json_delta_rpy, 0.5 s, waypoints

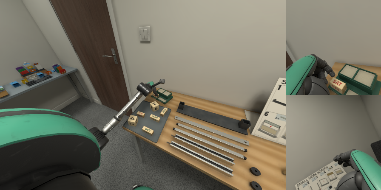R 268 -456 376, 83 50 -24, 56 -74 39, 96, tips 15 -12 123, 21 106 124, 4 106 125, -13 107 122, -28 104 102. L 634 333 100, 46 -17 -87, -70 -67 -24, 29, tips 15 -16 125, 15 -75 126, 6 -43 74, -10 -40 66, -22 -39 59. Base. Head 36 32. Camera 140 53 532, 60 50 -63, 58 -81 -9

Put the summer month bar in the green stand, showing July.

{"right": {"position": {"x": 0.0, "y": -0.2, "z": -0.1}}, "left": {"position": {"x": -32.8, "y": -28.4, "z": 0.0}, "rotation": {"roll": 20.7, "pitch": 4.1, "yaw": -29.9}, "grip": 0.26, "thumb": {"thumb_x": 0.1, "thumb_y": -3.8, "thumb_z": 0.0}, "index": {"index_x": 0.2, "index_y": 0.8, "index_z": -0.6}, "middle": {"middle_x": 0.0, "middle_y": -1.0, "middle_z": 0.0}, "ring": {"ring_x": 0.0, "ring_y": 0.0, "ring_z": 0.9}, "little": {"little_x": 0.2, "little_y": 0.0, "little_z": 0.1}}}
